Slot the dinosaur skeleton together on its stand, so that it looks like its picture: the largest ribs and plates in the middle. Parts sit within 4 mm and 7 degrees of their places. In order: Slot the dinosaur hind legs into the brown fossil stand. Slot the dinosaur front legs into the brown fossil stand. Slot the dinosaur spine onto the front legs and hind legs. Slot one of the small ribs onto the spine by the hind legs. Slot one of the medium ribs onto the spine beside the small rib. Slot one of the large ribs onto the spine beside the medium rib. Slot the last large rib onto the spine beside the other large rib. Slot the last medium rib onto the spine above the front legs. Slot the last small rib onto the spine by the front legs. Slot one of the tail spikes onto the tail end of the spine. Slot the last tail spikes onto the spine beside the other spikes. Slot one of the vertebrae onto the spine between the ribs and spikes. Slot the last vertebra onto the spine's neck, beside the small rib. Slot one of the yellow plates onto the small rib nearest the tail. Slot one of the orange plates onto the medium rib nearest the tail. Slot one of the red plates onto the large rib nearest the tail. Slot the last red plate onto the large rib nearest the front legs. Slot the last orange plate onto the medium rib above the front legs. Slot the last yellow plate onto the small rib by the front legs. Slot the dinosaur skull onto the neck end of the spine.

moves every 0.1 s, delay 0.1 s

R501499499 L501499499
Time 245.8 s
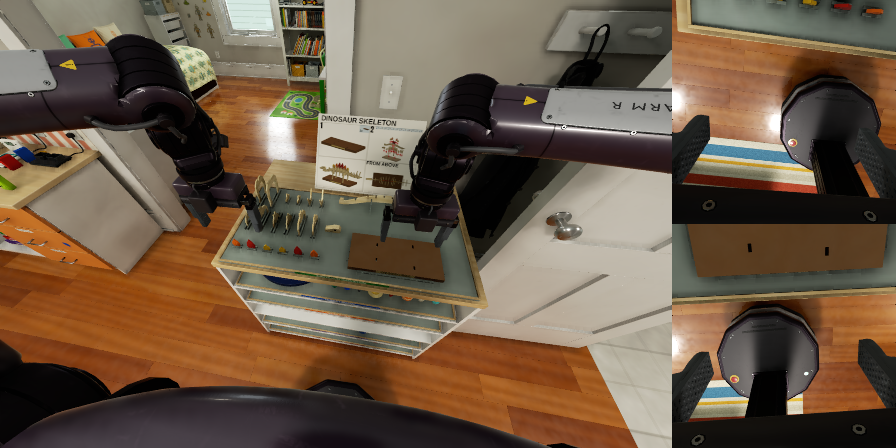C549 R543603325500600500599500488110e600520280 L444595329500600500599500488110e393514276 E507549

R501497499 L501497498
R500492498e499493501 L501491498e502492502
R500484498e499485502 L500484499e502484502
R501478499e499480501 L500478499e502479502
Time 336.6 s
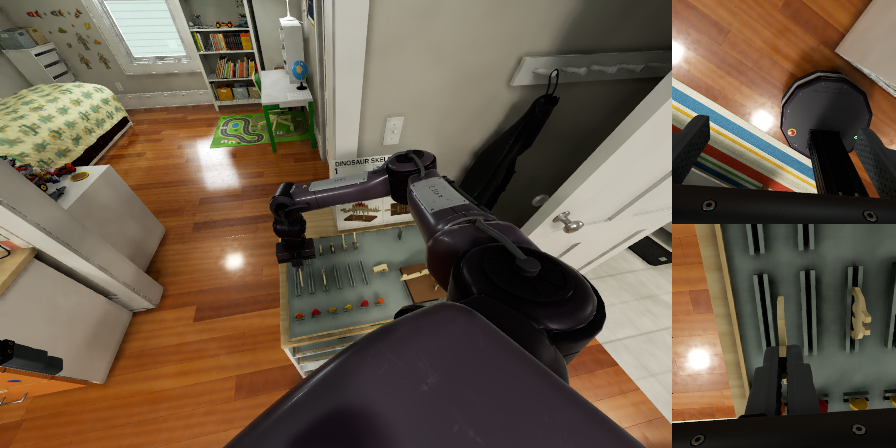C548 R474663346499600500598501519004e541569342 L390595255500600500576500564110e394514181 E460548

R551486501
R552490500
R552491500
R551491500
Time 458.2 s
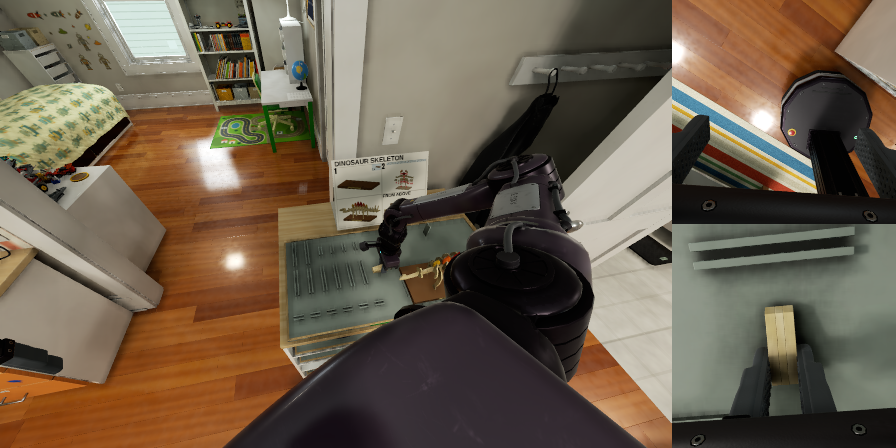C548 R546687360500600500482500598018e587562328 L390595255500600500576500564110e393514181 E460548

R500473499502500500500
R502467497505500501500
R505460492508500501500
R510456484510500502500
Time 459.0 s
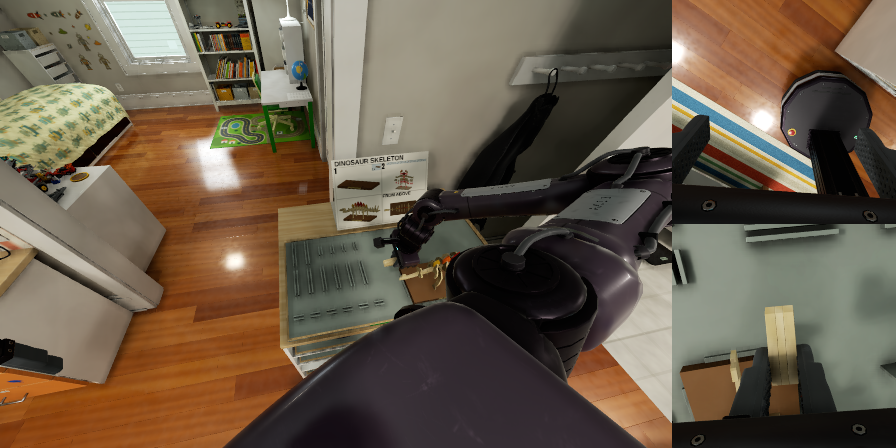C548 R552661350497598520483480596018e607547306 L390595255500600500576500564110e393514181 E460548

R510509482506500502500e506493485
R505513493504500501500
R502509498
R501503498501500500500
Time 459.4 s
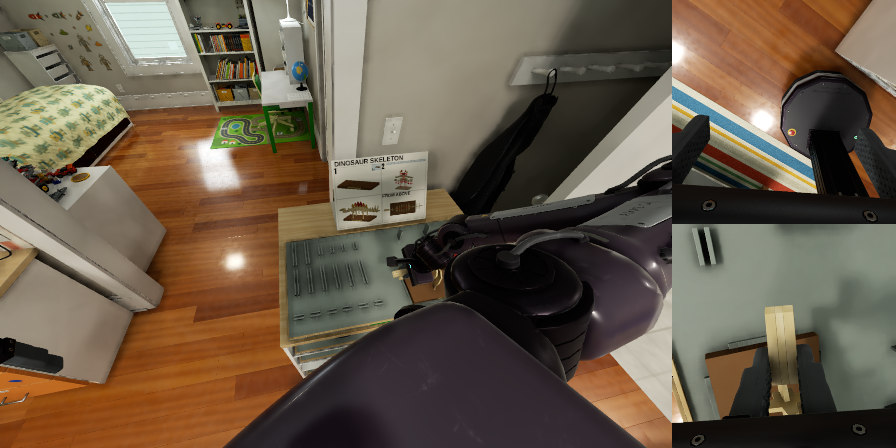C548 R557664342495595530483469594018e610543299 L390595255500600500576500564110e392514182 E460548

hold
hold
hold
hold
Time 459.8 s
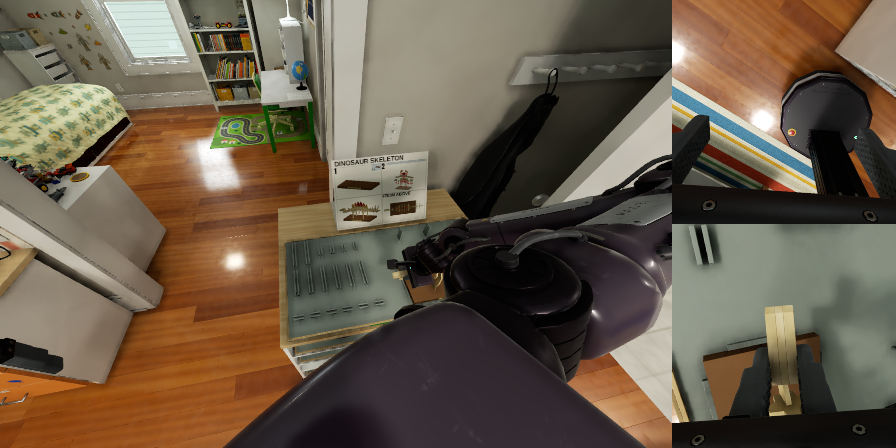C548 R558664342494595531483468593018e610543298 L390595255500600500576500564110e393514182 E460548

R500502499
R500504499
R500504499
R501502499
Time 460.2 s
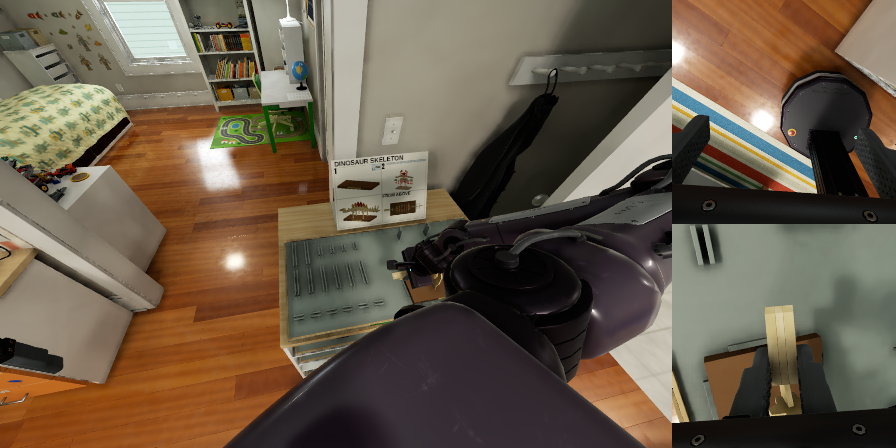C548 R557666342494595531483469593018e610543299 L390595255500600500576500564110e393514182 E460548

R501500500
R500500501
R499500502
R499499502499500500500
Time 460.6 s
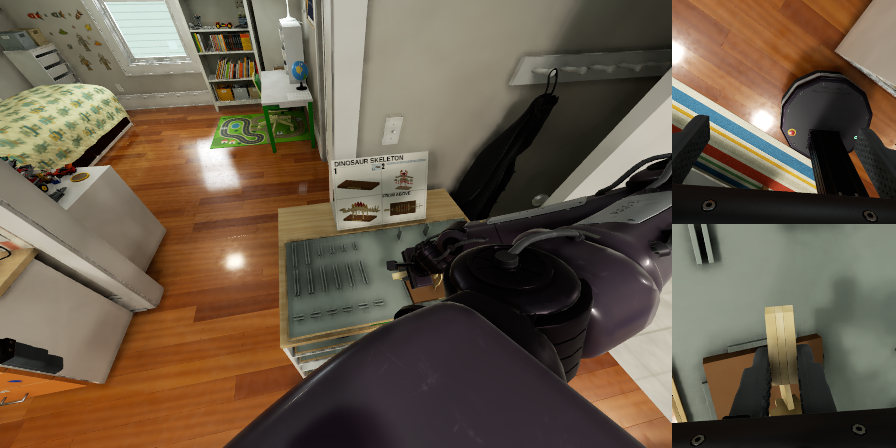C548 R558666342494595531483469593018e610544300 L390595255500600500576500564110e392514182 E460548

R499500501496500500500
R500500500493500499500
R500500499491500498500
R501500499490500498500
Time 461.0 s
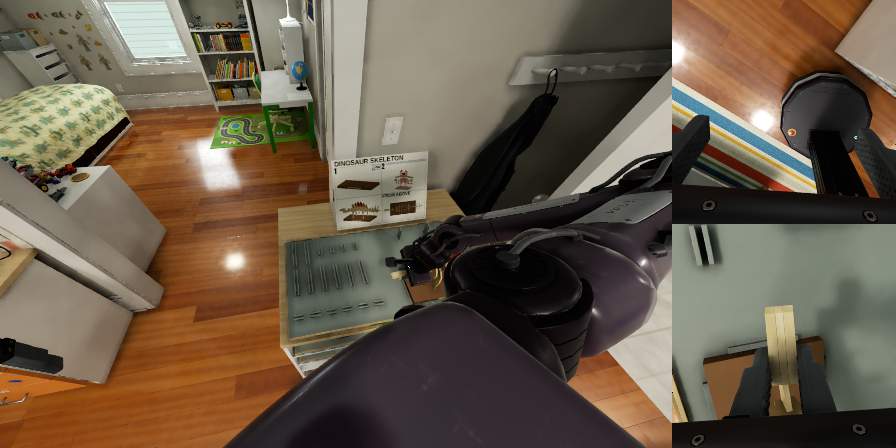C548 R557666343495597524483476596018e609545303 L390595255500600500576500564110e392514182 E460548

R500500499489500498500
R500500499489500498500
R500501498489500498500
R501501498491500498500
